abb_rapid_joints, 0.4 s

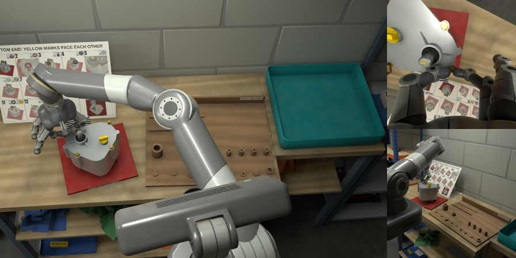R joints -11 71 64 60 -88 94 -65, 625 435 169, 0 0 -100, -17 99 0, 4, tips 0 -14 158, 30 101 174, 0 13 160, -30 97 175. Torso joints 867. Base. Camera -229 240 1441, 52 -15 -84, -21 -98 4
MoveAbsJ [-10.6,70.9,64.1,59.8,-88.4,94.4,-65.1], vmax, fine, tool0;
g_MoveTo 4.0;
Set_thumb [0.0,-14.4,157.8];
Set_index [30.3,100.6,173.9];
Set_middle [0.0,12.9,160.1];
Set_ring [-30.3,97.0,174.7];
Set_torso [866.6];
Set_base [0.0,0.0,0.0];

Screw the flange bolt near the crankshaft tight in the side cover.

MoveAbsJ [-10.4,71.0,64.4,59.9,-88.8,94.6,-103.7], vmax, fine, tool0;
g_MoveTo 11.1;
Set_thumb [0.0,-17.9,157.8];
Set_index [30.3,104.7,171.3];
Set_middle [0.0,15.4,160.1];
Set_ring [-30.3,102.1,172.0];
Set_torso [865.7];
